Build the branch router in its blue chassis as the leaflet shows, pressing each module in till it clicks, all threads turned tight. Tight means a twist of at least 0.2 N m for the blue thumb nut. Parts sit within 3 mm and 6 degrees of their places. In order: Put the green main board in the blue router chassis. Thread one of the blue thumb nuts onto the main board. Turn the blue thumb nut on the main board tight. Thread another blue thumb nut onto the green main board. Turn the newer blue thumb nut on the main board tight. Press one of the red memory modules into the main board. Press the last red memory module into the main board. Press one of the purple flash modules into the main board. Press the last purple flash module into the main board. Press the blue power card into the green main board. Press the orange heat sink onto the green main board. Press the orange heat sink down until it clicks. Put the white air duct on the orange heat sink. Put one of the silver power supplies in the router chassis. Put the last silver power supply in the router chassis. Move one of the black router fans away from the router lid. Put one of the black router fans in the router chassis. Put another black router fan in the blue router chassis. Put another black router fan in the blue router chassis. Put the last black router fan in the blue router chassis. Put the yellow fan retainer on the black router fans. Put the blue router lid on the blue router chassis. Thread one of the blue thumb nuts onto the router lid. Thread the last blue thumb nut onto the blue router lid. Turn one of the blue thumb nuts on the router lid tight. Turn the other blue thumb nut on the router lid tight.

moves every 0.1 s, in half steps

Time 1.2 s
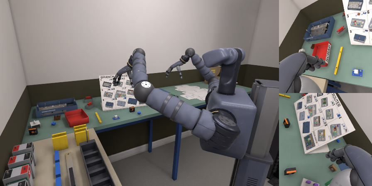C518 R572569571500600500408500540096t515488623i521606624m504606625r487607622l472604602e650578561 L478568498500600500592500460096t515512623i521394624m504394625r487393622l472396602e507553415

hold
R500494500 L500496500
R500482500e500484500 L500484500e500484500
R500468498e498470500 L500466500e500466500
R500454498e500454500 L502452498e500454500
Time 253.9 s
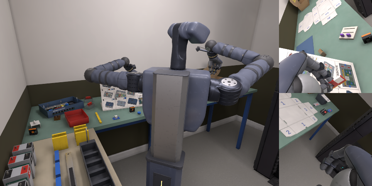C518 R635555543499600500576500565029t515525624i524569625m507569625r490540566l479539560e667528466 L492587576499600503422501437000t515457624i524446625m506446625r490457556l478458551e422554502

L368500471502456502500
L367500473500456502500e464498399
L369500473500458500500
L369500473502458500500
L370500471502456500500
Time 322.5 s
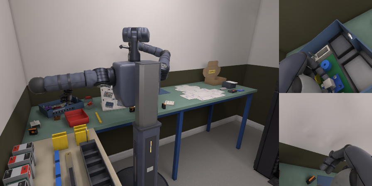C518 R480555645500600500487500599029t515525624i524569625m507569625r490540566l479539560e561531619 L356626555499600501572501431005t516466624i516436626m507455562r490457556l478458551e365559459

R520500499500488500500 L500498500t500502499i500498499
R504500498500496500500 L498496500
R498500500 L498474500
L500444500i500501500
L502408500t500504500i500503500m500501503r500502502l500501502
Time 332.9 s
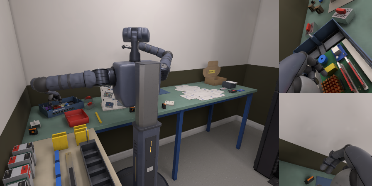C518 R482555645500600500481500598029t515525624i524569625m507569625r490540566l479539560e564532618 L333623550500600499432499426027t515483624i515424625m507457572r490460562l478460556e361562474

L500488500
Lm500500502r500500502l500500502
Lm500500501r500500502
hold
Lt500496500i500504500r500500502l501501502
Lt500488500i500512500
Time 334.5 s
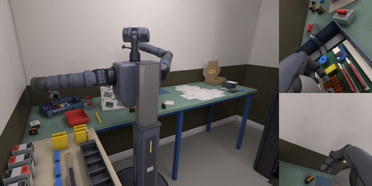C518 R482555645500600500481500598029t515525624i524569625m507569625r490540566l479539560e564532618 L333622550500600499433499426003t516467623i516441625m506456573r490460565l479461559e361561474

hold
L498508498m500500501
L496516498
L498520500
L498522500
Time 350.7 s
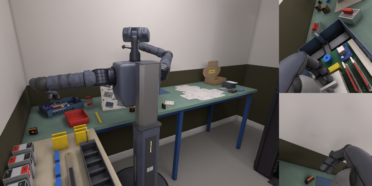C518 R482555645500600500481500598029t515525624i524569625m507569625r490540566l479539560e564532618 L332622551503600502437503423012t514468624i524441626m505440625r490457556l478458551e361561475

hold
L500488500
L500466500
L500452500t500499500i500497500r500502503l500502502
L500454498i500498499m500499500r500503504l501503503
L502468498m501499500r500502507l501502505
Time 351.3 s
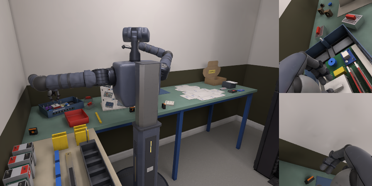C518 R482555645500600500481500598029t515525624i524569625m507569625r490540566l479539560e564532618 L332614551503600502437503423013t514468624i523439626m505440625r490459558l478460553e361560473

L502486500r500501505
Lr500501503l500500503
Lr500500502
Lr500500502l500500502
L516498503500508498500t501504500i500496500m500495500r500500502
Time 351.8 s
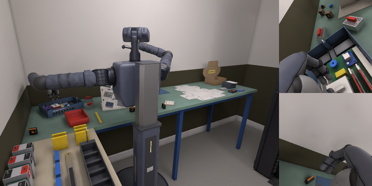C518 R482555645500600500481500598029t515525624i524569625m507569625r490540566l479539560e564532618 L332612551503600502436503423013t514468624i524439625m506439625r490460564l479461558e361559473

L542496509500524498500r500500502l500500502
L575496519500542498500
L607498525500560498500e496500524
L624500528500570498500e496502536
L630498529500574496500e495504550
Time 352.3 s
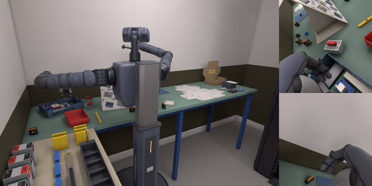C518 R482555645500600500481500598029t515525624i524569625m507569625r490540566l479539560e564532618 L357612557505600500408505462021t515471624i524435625m506434625r490460566l478461559e360560478

L632500529500574494500
L630500529500574494500
L624502528502570494500
L617506526502564494500e507514579
L593512520502550494500e509512571
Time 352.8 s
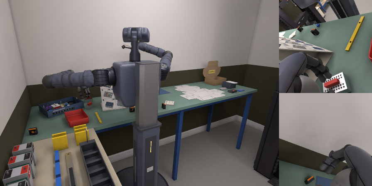C518 R482555645500600500481500598029t515525624i524569625m507569625r490540566l479539560e564532618 L390612565509600497404509525021t515471624i524435625m506434625r490460566l478461559e360563497

L561518514500534496500e509510549
L532518506500518498500
L512510501
hold
hold
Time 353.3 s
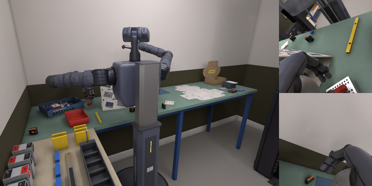C518 R482555645500600500481500598029t515525624i524569625m507569625r490540566l479539560e564532618 L396615566509599496407510537021t515471624i524435625m506434625r490460566l478461559e361565504

hold
L498522502
L496544502500500498500
L496550502
L498540502
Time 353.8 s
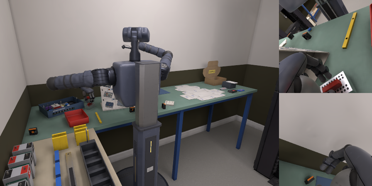C518 R482555645500600500481500598029t515525624i524569625m507569625r490540566l479539560e564532618 L396624566510599496408511536021t515471624i524435625m506434625r490460566l478461559e362568504

L500522500
hold
hold
L500500500
Lt500496500i500503500m500504500
Lt500495500i500504500m500505500
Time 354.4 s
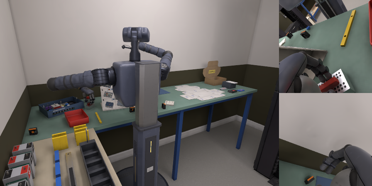C518 R482555645500600500481500598029t515525624i524569625m507569625r490540566l479539560e564532618 L396625566510599496408511536018t515470624i524436625m506436625r490460566l478461559e362569504

hold
Lt500496500i500504500m500505500
Lt500496500i500504500m500505500
Li500504500m500505500
Lt499500500i500499500m500501500
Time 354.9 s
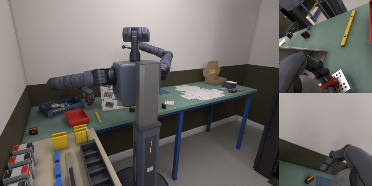C518 R482555645500600500481500598029t515525624i524569625m507569625r490540566l479539560e564532618 L396625566510599496408511536009t516466625i524441625m507442626r490460566l478461559e362569504

Lt500491497i499503499m499504498r500500499l501500499
Lt501483493i499507497m499507496r500500497l501500497
Lt502477491i498510496m499510495
L500496498t502479492i498510496r500500497
L502474498m500511495r500500497l501499498
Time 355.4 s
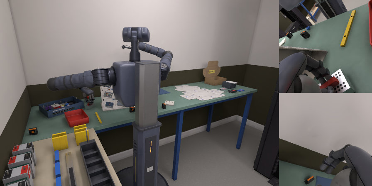C518 R482555645500600500481500598029t515525624i524569625m507569625r490540566l479539560e564532618 L396625566510599496408511536006t515463624i523441625m506442625r490460563l479461556e362569504

L502450500l501499498
L500444500r500500497l500499498
L500452500e496478498
L500472500r500500497l500500498
hold
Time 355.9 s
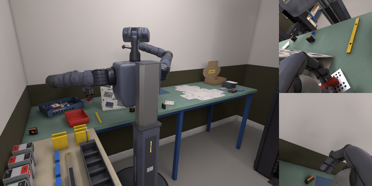C518 R482555645500600500481500598029t515525624i524569625m507569625r490540566l479539560e564532618 L396614566510599496408511536006t515464624i523442625m507442625r491460559l479460553e361565504

Lr500499498l500499498
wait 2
Lr499499499l500499499
L500482500
L500452500
L479434509500484502500r500499499
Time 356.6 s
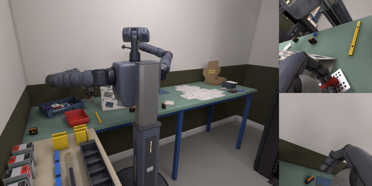C518 R482555645500600500481500598029t515525624i524569625m507569625r490540566l479539560e564532618 L395608566510599496407511536006t516464624i523442625m507442625r490458557l478458551e361563504

L442430524498458504500
L411446536494436504500e495474482
L395474543494424506500e495476486
L389494545494420506500
L387498547496418506500
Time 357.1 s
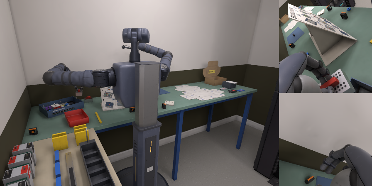C518 R482555645500600500481500598029t515525624i524569625m507569625r490540566l479539560e564533618 L370599577509600497404507473006t516464624i523442625m507442625r490458556l478458551e360558500

L391506545498420506500
L397520543497424508500
L420544533498440506500
L453572521498466504500e504520504
L479580509500484502500e502524504
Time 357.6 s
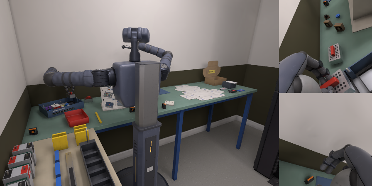C518 R482555645500600500481500598029t515525624i524569625m507569625r490540566l479539560e564532618 L349610585507600497430503429006t516464624i523442625m507442625r490458556l478458551e360560501

L496566504e502520502
L502542500
L502516498
hold
hold
hold
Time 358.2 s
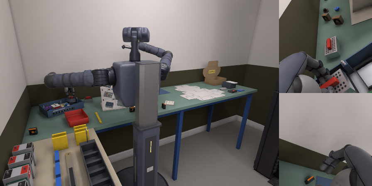C518 R482555645500600500481500598029t515525624i524569625m507569625r490540566l479539560e564532618 L349618585506600498431503428006t516464624i523442625m507442625r490458556l478458551e361563501

L502502502498502502500
L502506502498502504500
L502508502
L500508500
L500506498
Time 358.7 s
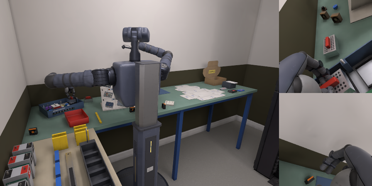C518 R482555645500600500481500598029t515525624i524569625m507569625r490540566l479539560e564532618 L349620586504600497430501428006t516464624i523442625m507442625r490458556l478458551e361564502

L500504500
L500502504
L502500506
L502498504
hold
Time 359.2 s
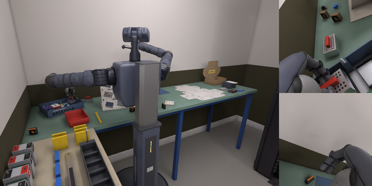C518 R482555645500600500481500598029t515525624i524569625m507569625r490540566l479539560e564532618 L349621586505600497430501428006t516464624i523442625m507442625r490458556l478458551e361564503

L500500498504500500500
L498502494508500501500
L499504492512500499500
L500506494512500499500
L500508494i499509497m498511494r500499500
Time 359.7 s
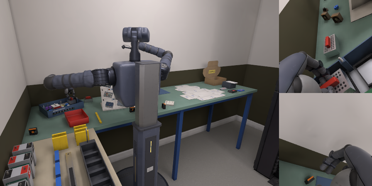C518 R482555645500600500481500598029t515525624i524569625m507569625r490540566l479539560e564532618 L349622585505600504430507429006t516464624i523442625m507442625r490458556l478458551e361566498

L500508496
L500508498
L500508498
L500504500
hold
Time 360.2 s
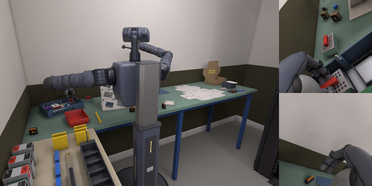C518 R482555645500600500481500598029t515525624i524569625m507569625r490540566l479539560e564532618 L349624585505600505430507429006t516464624i523442625m505443625r490457556l478458551e361566498

hold
Lt502474489i498511496m500512494
L500502500t505462478i497518492m499519489
L500508500t505458475i497521491m499521488
L500514500t505458474i496521490m498522487
L502520498i494520491
L502526498i490517492
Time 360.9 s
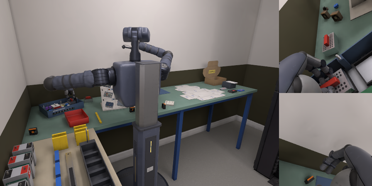C518 R482555644499600500481500598029t515525624i524569625m507569625r490540566l479539560e564532618 L349624585505600506431508428005t516464624i530444624m506443624r490457556l478458551e361567498

L500534498t505457474m498521488
L500536500i493521490
L500538500
L500536500
L500526500
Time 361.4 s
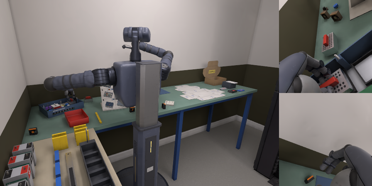C518 R483555644499600500481500598029t515525624i524569625m507569625r490540566l479539560e564532618 L349624585505600507431508428005t515463623i525443625m506443624r490457556l478458551e361567498

L500512500
L500502500
L500494500
L500492500
hold
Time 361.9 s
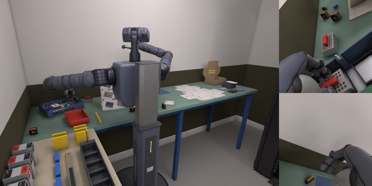C518 R482555645500600500482500598029t515525624i524569625m507569625r490540566l479539560e564532618 L349624585505600505430507429005t515463623i526442625m506443625r490457556l478458551e361567498

hold
Lt503476490i496511496m499512494
Lt500501500i500501500m500501500
Lt500501500i500499500m500499500
Lt500502500i501497500m500497500
Lt500502499i500496499m500497499
hold
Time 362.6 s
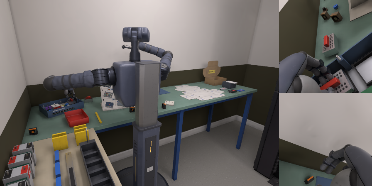C518 R482555645500600500481500598029t515525624i524569625m507569625r490540566l479539560e564532618 L349623585505600505430507429012t515466624i526439625m507440625r490457556l478458551e361567498

Li500499500
Lt500502500m500499500r500502503l500502502
L502490500t500502501i499501501r500503504l501502503e498488500
L502466500t500501501i498500500r500502506l501502506
L510442505502490498500
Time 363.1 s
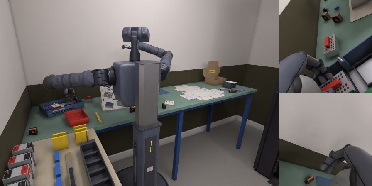C518 R482555645500600500481500598029t515525624i524569625m507569625r490540566l479539560e564532618 L349620585505600505430507429016t515469624i525438625m507438625r490460560l479460554e360564497

L529430514502470494500
L546442525503450490500r500500502l500500502
L556468534503436488500r500500502l500500502
L560490536501432486500r500500502
L558498534501436486500r500500502e499482478
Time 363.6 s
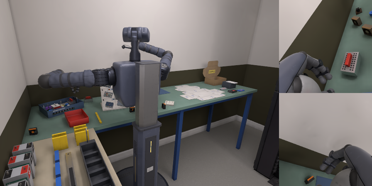C518 R482555645500600500481500598029t515525624i524569625m507569625r490540566l479539560e564532618 L361608592509599510470513406016t515469624i524438625m507438625r490460564l479461559e360560487

L556500532501440486500l500500501e498480494
L554500530501444486500
L552502527499446484500
L548506529499446484500e502510528
L546518529499446486500e504524538
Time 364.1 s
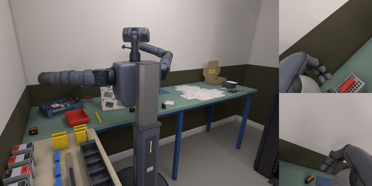C518 R482555645500600500481500598029t515525624i524569625m507569625r490540566l479539560e564532618 L375609600515597516522513403016t515469624i524438625m507438625r490460566l478461560e359558490

L538528525499456488500
L523532516501472492500
L510526507500486496500
hold
hold
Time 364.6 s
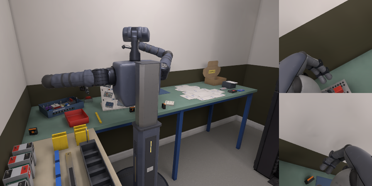C518 R482555645500600500481500598029t515525624i524569625m507569625r490540566l479539560e564532618 L381615604517596520544510411016t515469624i524438625m507438625r490460566l478461560e360563495

hold
hold
L500524502t500503500i500497500m500497500
L498546502
L500552500
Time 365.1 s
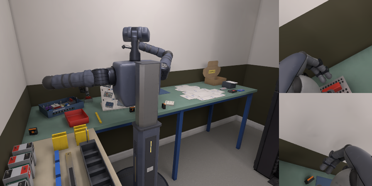C518 R482555645500600500481500598029t515525624i524569625m507569625r490540566l479539560e564532618 L381621604517597520544510411020t515471624i524435625m507435625r490460566l478461560e360564496

L500540500
L500522500
hold
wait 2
Lt500496500i500503500m500504500
Lt500495500i500504500
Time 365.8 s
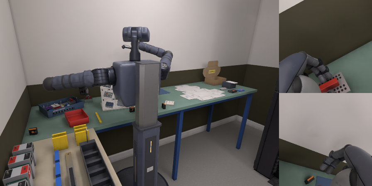C518 R482555645500600500481500598029t515525624i524569625m507569625r490540566l479539560e564532618 L381625604517597520544510411018t515470624i524436625m507437625r490460566l478461560e361567496

Lm500504500
Lt500496500i500504500m500505500
Lt500497500i500504500
Lt500496500i500504500m500505500
Lt500501500i500504500m499500500
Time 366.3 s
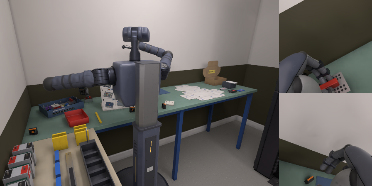C518 R482555645500600500481500598029t515525624i524569625m507569625r490540566l479539560e564532618 L381625604517596520544510411009t515466625i524441625m507442626r490460566l478461560e361567496

Lt500496499i499501500m499502499
Lt501487496i499505498m499506497r500500498l500500498
Lt502478492i498508496m500510495r500500497l501500497
L500496500t502478491i498509496m500510495
L500474500t502478491i498510496m499511495r500500497l501499497
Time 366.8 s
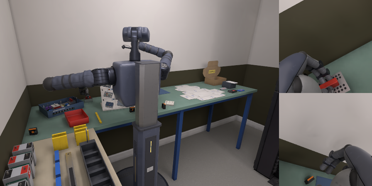C518 R482555645500600500481500598029t515525624i524569625m507569625r490540566l479539560e564532618 L381625604517597519544510411006t515464624i523442625m507442625r490460563l479461557e361567496

L500450500t502479492m499511495r500500497
L502444500l500500498e496472500
L502452498r500500497l500500498
L500470500
Lr500499497l500499498
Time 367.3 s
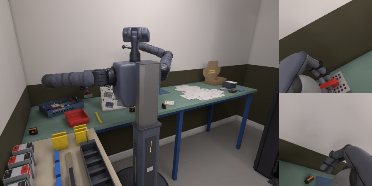C518 R482555645500600500481500598029t515525624i524569625m507569625r490540566l479539560e564532618 L381614604517597520544510411006t515464624i523442625m507443625r490460559l479460554e360562496

hold
hold
L502474498r499499499l500499498
L500448496500502502500
L491430477500520506500
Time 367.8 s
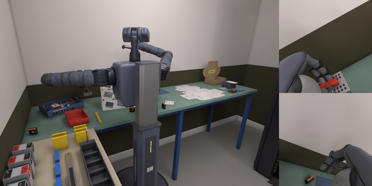C518 R482555645500600500481500598029t515525624i524569625m507569625r490540566l479539560e564532618 L381607604517597519542511410006t515464624i523442625m507443625r490458557l478458551e360560495

L485432455495542508500r500499499
L478452440493558508500
L474478434493564508500
L473494430493568508500
L475500428492572505500
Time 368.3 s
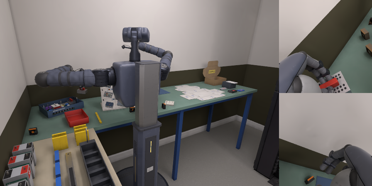C518 R482555645500600500481500598029t515525624i524569625m507569625r490540566l479539560e564532618 L374599586516599504487506401006t515464624i523442625m507443625r490458556l478458551e360556482

L475500428492572501500
L475502430492572499500
L476520434492566497500
L480540441492558495500e499510512
L487562461494538496500e499512514
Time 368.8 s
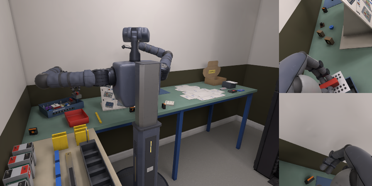C518 R482555645500600500481500598029t515525624i524569625m507569625r490540566l479539560e564532618 L369605569515598490435502424006t515464624i523442625m507443625r490458556l478458551e360558481

L493574484498518498500e499514512
L500566496
L500546500
L500524500
hold
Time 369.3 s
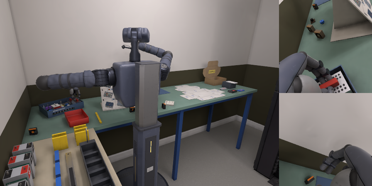C518 R482555645500600500481500598029t515525624i524569625m507569625r490540566l479539560e564532618 L368618568515598488432502427006t515464624i523442625m507443625r490458556l478458551e360561483

hold
hold
L500504500498500502500
L500508500498500504500
L502508500
L502506500
